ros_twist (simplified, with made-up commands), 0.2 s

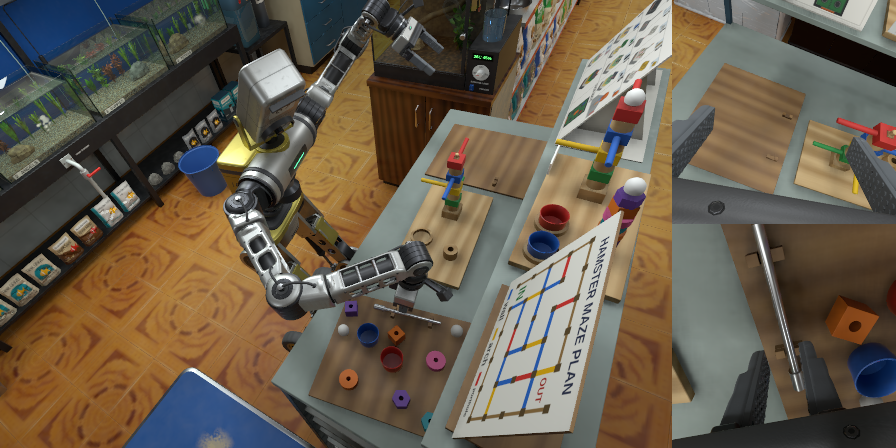R 493 -275 79, -14 0 -99, 0 -100 0, 26. L 434 319 408, 77 0 -64, 1 -100 0, 110. Base. Camera 647 -769 1010, -34 57 -75, 92 35 -16

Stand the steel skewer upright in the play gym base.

right_twist: {linear: {x: -0.011, y: -0.002, z: -0.051}, angular: {x: 0.00, y: 0.01, z: -0.04}}
right_gripper: {position: 0.026}
left_twist: {linear: {x: 0.000, y: 0.000, z: 0.000}, angular: {x: 0.00, y: 0.00, z: 0.00}}
left_gripper: {position: 0.110}
cmd_vel: {linear: {x: 0.000, y: 0.000}, angular: {z: 0.00}}
